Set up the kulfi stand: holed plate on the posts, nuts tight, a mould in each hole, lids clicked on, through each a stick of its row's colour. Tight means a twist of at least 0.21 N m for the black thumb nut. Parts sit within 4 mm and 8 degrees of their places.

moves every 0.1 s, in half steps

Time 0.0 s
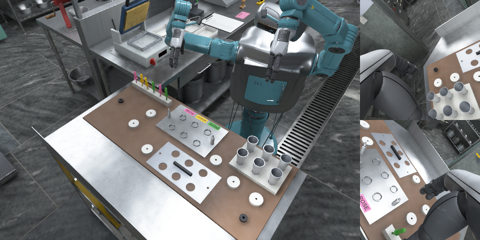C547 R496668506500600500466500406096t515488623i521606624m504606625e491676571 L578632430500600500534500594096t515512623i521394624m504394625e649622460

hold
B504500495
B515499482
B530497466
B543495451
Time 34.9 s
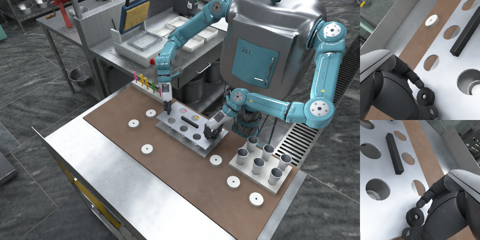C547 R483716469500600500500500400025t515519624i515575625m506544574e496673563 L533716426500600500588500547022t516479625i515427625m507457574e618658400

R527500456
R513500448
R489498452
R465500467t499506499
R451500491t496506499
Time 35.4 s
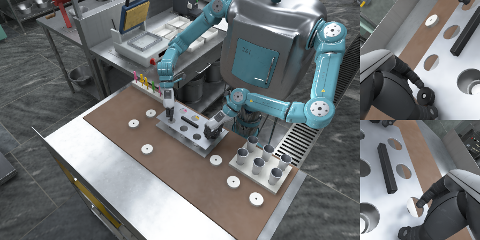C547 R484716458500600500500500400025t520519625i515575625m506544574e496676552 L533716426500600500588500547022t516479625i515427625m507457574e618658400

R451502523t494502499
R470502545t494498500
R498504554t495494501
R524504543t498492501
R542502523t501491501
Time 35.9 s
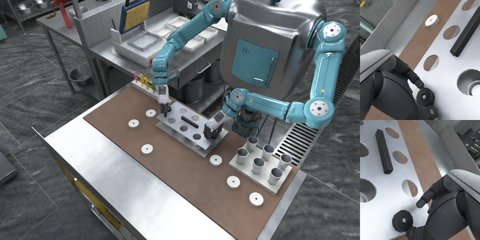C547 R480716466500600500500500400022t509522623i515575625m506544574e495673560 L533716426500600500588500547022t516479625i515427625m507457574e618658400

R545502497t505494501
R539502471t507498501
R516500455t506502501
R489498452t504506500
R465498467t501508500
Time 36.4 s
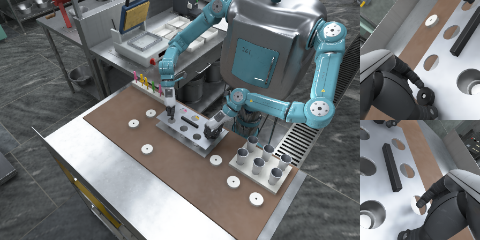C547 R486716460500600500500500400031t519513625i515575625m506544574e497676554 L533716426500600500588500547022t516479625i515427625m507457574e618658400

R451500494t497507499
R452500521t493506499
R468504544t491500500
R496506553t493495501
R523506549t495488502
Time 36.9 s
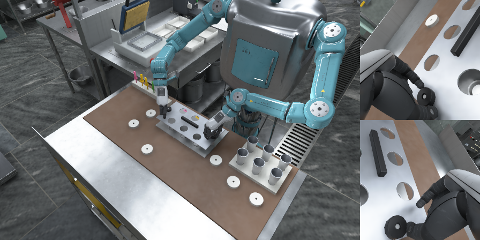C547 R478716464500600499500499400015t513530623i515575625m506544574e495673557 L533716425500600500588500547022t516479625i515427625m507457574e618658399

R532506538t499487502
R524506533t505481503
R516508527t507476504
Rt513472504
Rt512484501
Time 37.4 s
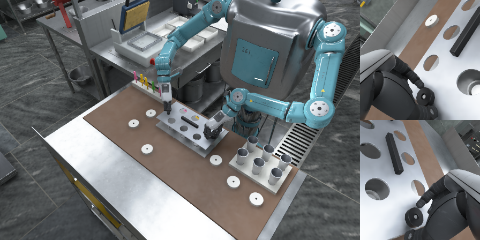C547 R482716470500600500500500400030t512514625i515575625m506544574e496672564 L533716426500600500588500547022t516479625i515427625m507457574e618658400

Rt504501500
Rt500508500
Rt498509500
Rt499503500i500497500 Lt500496500i500502500
R500498500t499505500i500495500 Lt500494500i500504500
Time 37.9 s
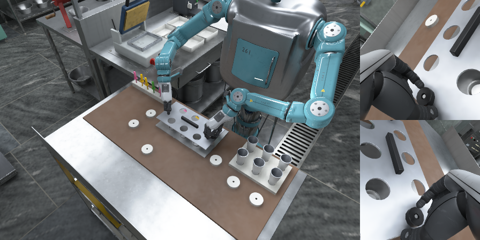C547 R482716470500600500500500400027t515517625i515574625m506544574e496672564 L533716426500600500588500547021t516478625i515427625m507457574e618658400

Ri500495500 Li500504500
Rt500505500i500495500 Lt500495500i500504500
Rt500505500i500495500 Lt499500500i500504500
Rt500505500i500495500 Li500504500
R500500500500502500500t500505500i500495500 L498500499500502500500i500505500
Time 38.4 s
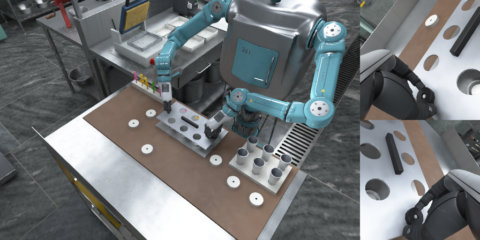C547 R482716470500600500500500400017t515524625i515567626m506544574e496672564 L533716426500600500588500547015t515475625i516433625m507457574e618658400

R499500502500516500500t500505500i500497500 L500500500500516500500t501490497i501507498
R499500502500530500500t500506500i500500499 L500500500500532500500t503474492i503520493m500500497
R500500500500538500500t501508498i501490497e525524502 L500500500500538500500t504462484i505531485
R500500500500540500500t503522493i504475492m500500497 L500498500500540500500t504461483i506534483m500500497
R500500500500540500500t505535485i506464483 L499498502500540500500i506535483m500500497
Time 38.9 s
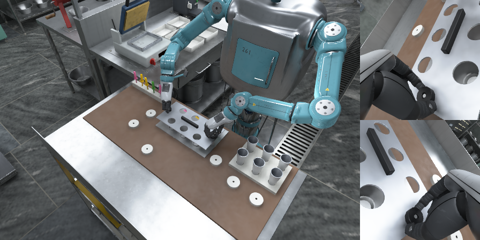C547 R482716470500600500474500403012t513527624i516565625m506544573e500676564 L533716425500600500597500523010t518471624i516435625m507456571e620654397

R499500502500540500500t507538483i506462481m500500497 L499498502502540501500t501462483m500500497
R499500502500540500500t510539482i506462480m500500497 L499498502502540501500m500500497e499468487
R499500502502540501500m500500497 L498500503500540500500t498463482m500500497
R496500502502542501500t515538483m500500497 L498500503500540500500
R495500504502540501500t517538483i506463481m500500497 L499500504500540500500t496463482i507535482m500500497
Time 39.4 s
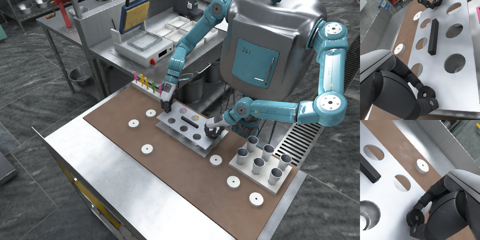C547 R483716469501600500442500419010t505529623i517563625m506544568e507683560 L533716425500600500599500487009t522470624i515435625m507456567e620646394

R497500505502530501500 L499500504500530500500t495464483i507536482m500500497
R497500505502520501500t519539482m500500497 L498498506500520500500
R502500501500514500500 L498498506500516500500t493464483m500499498
R506500499500514500500t515538482m500500497 L499500504503516499500
R507500497500514500500 L499500504503516499500
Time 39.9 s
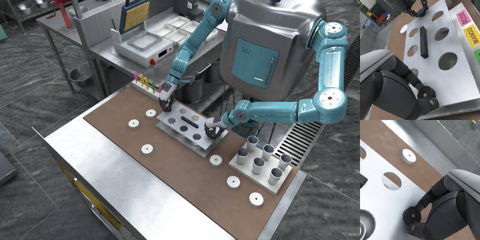C547 R481716470499600500427499432009t510529624i516563625m507544564e511686557 L533716425500600500595500468009t523470624i515435625m507455563e619642393

R507500497501512498500 L498500506500514500500t492464483e488484499
R507500497501512498500 L498498506500514500500
R507500497500514500500 L499498504500516500500t491464482i507536481
R507500497498514499500t517538482i507465482m500501500 L499498504500516500500
R507500497499512497500 L499498504500516500500t490464482
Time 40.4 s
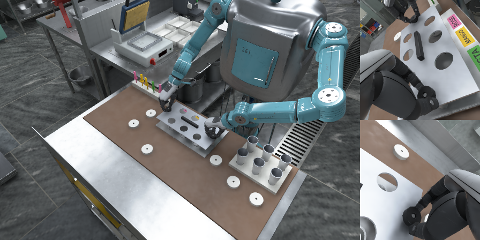C547 R481716471499600500419499442009t508530623i516562625m507544563e513688555 L533716425500600500590500457010t523470624i515435625m507455563e617640393

R507500497501512498500 L499498504500516500500
R508500496501514498500t519538481 L499498504502516501500
R508498496500514500500 L501498506500516500500t489464483i507537481
R500500500500496500500 L500500500500496500500
R500500500t521537481 Lt488464483
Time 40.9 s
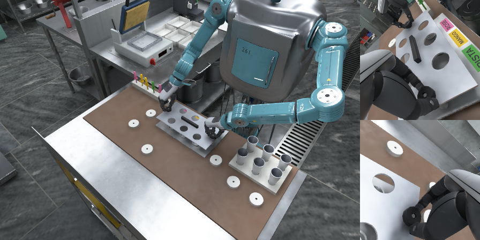C547 R481716471499600500415499447009t508530623i516562625m507545563e514689553 L533716425499600500587501451010t523470624i515435625m507455563e616640393

hold
Rt507532485 L500500500
Lt488463482
R513498484498502499500
R518498488498516499500t508525488i506470483
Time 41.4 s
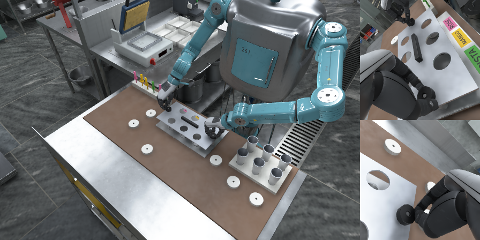C547 R479716472498600501415499448000t513551616i517553623m507545563e514689554 L533716425500600500588500453010t521471624i515436625m507455563e617640393

R523498491499530497500t506515492
R523498491499536497500t507515492i507469482
R522498493499536497500t507515492i507467481 Lt487463482i506537480
R523500494499536497500t508515492
R524500492499532497500t508516491i508466480
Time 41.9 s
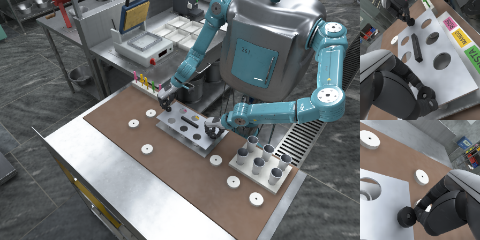C547 R480716472498600500402499479000t511554616i516555624m507545563e520693545 L533716425500600500588500453010t521471624i516435625m507455563e617640393

Rt508516491i508465479
R523502494499502497500
hold
Rt509515491i508465479
Rt508513493i507466480
R522502493501498496500t507500501i504480490m500500502
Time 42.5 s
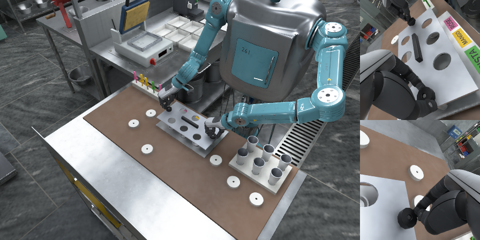C547 R480716472498600500401498489000t510555616i517554625m507546563e521693542 L533716425500600500588500453011t519471624i516435625m507455563e617640393

Rt504478507i500504499m500498506
R520502492t504467508i499517500m500499507
Rt503463507i499518500m500499505
Rt506459507i499515500
Rt508460506i500505501m500500502
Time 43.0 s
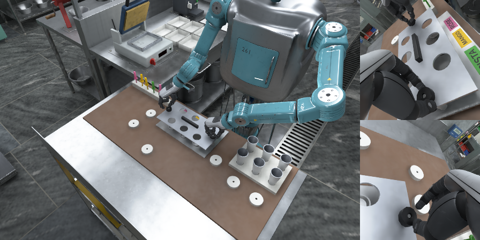C547 R482715472499600500401499489014t509529622i515573625m507544570e522693541 L533716425499600500589501453011t518471624i516435625m507455563e617640393

Rt510477502m500499505
R500502500500496500500t503502500i500499500 L500500500498504499500
R500500500500486500500t500511500
R500498500500476500500t498512500
R500498500500468500500
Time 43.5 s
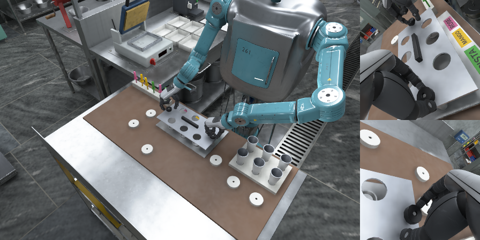C547 R483716471500600500402500479025t516518624i515573625m507543575e521693544 L533716425500600500588500453011t518471624i516435625m507455563e616640393

R499500502500464500500
R500502500500462500500e473484540
R498500499498462499500
R498500499499462497500
R500500500499460497500
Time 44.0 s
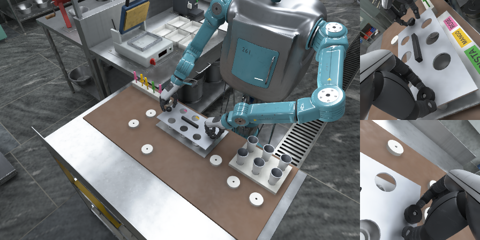C547 R483716471500600500415500447022t516521624i515573625m507543575e515689554 L533716425500600500588500453011t518471624i516435625m507455563e616640393

R500500500500460500500
R499500502500462500500
R499500502498462499500
R498500499498462499500
R498500499498462499500
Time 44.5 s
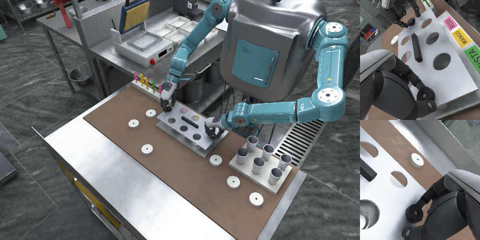C547 R483716471500600500439500420022t516521624i515573625m507543575e508683561 L533716425500600500588500453011t518471624i516435625m507455563e616640393

R498500499498462499500
R500500500501462498500
R500500500501462498500
R500500500498462499500
R500500500498462499500
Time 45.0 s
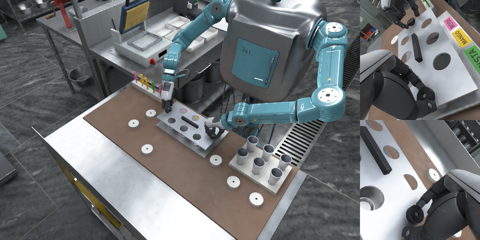C547 R483716471501600500471500404022t516521624i515573625m507543575e501676565 L533716425500600500588500453011t518471624i516435625m507455563e616640393

R497502501500462500500
R497500501500464500500
R500500500499470497500
R500500500499478497500
hold
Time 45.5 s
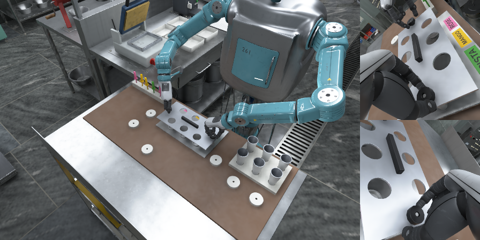C547 R483716471502600500500500400022t516521624i515573625m507543575e496671565 L533716425500600500588500453011t518471624i516435625m507455563e616640393

hold
R498500492t500499500
R496500488t500503500i500496500
R497502491
Rt500504500i500496500
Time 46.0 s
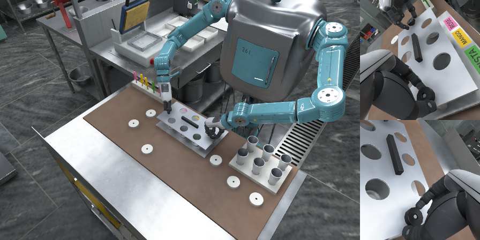C547 R482716470502600500501500400019t516522624i515571625m507543575e496672563 L533716425500600500588500453011t518471624i516435625m507455563e616640393

Rt500504500i500496500
R500498500499502502500i500496500
R500500500499516502500t499500500i500496500
R498500499500530500500t500498500i500496500
R501500498501538498500i500496500
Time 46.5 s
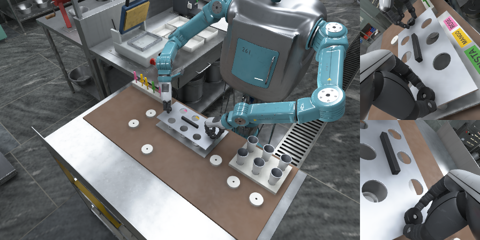C547 R482716470501600500490500400015t515524624i515566625m507543575e497673564 L533716425500600500588500453011t518471624i516435625m507455563e616640393

R500500500500540500500t500501500i499500500
R500502500500540500500t501516497i502487496m500500498
R499500502502540501500t503530490i505474489m500500497
R500500500502540501500t505539484i507465482m500500497
R501500498500538500500t505537484i502465481m500500497
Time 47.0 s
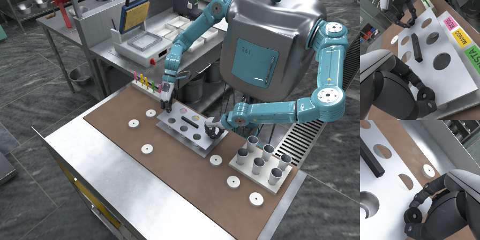C547 R482716470501600500454501411010t514527624i525562625m507543572e503679563 L533716425500600500588500453011t518471624i516435625m507455563e616640393

R502500497500538500500t507536484i497467482m500500497
R496500499501540503500t512536484m500500497
R493500503501540503500t516536484i504468483m500500497
R492498504502540501500t518537484m500500497
R492498504502532501500t520536484m500500497
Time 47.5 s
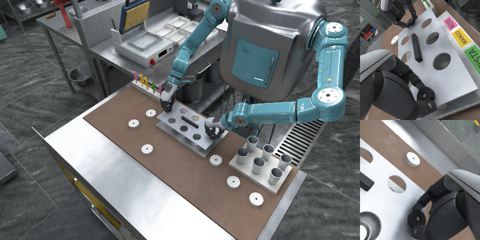C547 R483716469502600499427500432009t504528623i518561624m507543567e510686557 L533716425499600500588500453011t518471624i516435625m507455563e616640393

R492498504502522501500t522536484m500500497
R499500502500490500500 L499500502500500500500
R499500502500484500500t524537483m500501498
R499500502
hold
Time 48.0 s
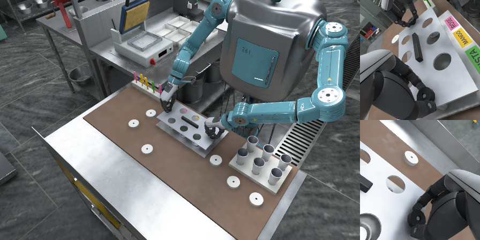C547 R483716469502600498427500431010t505528623i518561624m507544564e510686557 L533716425500600500589500455011t517471624i516435625m507455563e617640393

Rt524537483m500501499
R497500501500510500500
R497500501500526500500t525538482
R498500499500534500500
R496500502502488501500 L500500500500500500500
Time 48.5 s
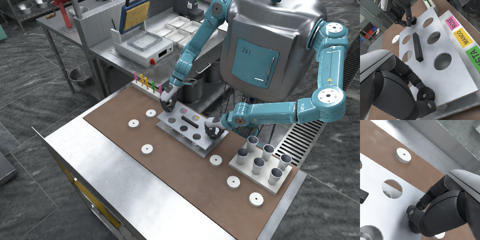C547 R483716468502600498419500441000t529556612i518551621m507545563e513688554 L533716425499600500589501455011t517471624i517435625m507455563e616640393

Rt493516492i505471484
Rt490502502i504477488
hold
Rt492503500i505477487 Lt492464483
R503498507500500500500t491504499i505478486
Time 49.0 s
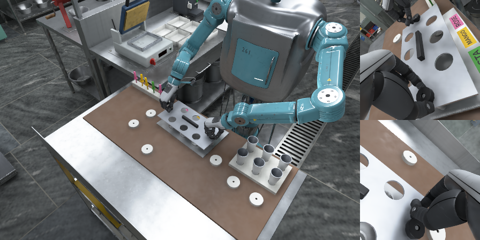C547 R483716469502600498426500433000t528559612i518547621m507545563e511687556 L532716425499600500590501456011t514471624i517434625m507455563e617640393

Rt491498503i503485490m500501498
R502498504500510500500t490491506i501492494m500501497
R502498504500526500500t490485509i500499498
R501498503500536500500t490479510i498507502m500501498
R499498502500538500500t489475510i496511504m499500500
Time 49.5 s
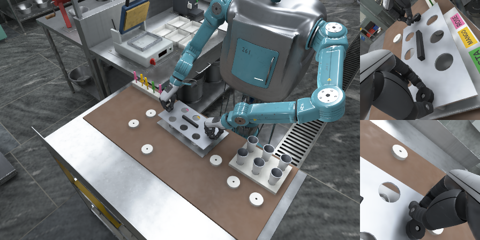C547 R483716469502600498414500449000t528554616i518548620m507547560e514689553 L532716425499600500590501456010t512470624i517434625m507455563e617640393

R499500502502538501500t489477509i495517505m499497515 Lt496465484
R499500502502540501500
R501502503503540499500t493491503m500499511
R502504504501538498500t494495502i497504500
R502502504500528500500t495498502
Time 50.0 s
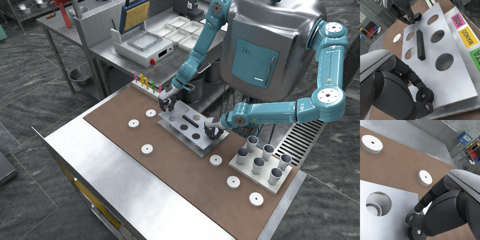C547 R482716469501600497402501482000t520540623i515566625m506543574e520693543 L532716425499600500590501456010t512470624i517434625m507455563e617640393

Ri498502500
R502504501502502501500t496501501i498502500 Lt498465484i505538480
Rt496503500
Rt497507497i499493497
Rt500521490i502477491m500500497
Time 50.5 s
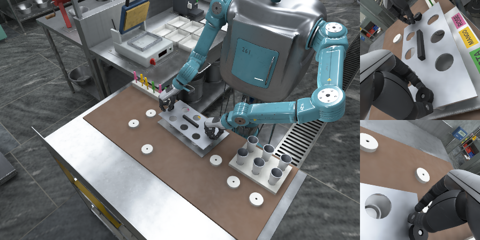C547 R482716469500600498401500486000t517545623i515563624m506544574e521693541 L532716425499600500590501456010t512470624i516434625m507455563e617640393

R501500503500500500500t501517491i502480492m500500498
R502500501500502500500t500498499i499497498m500500499
Rt498478503i497512502m500500502 Lt500464484
Rt498472503i497518503 L503500502
Rt498473503
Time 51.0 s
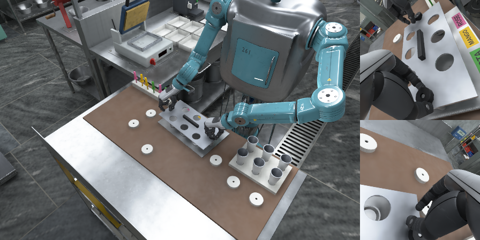C547 R481716469500600497401500487009t519534623i514572625m506544574e521693541 L532716425499600500590501456010t512471624i516434625m507455563e617640393

Rt496477502i498508501
Rt495483501
hold
R500498500500496500500t497496500
R500498500500484500500t498500500
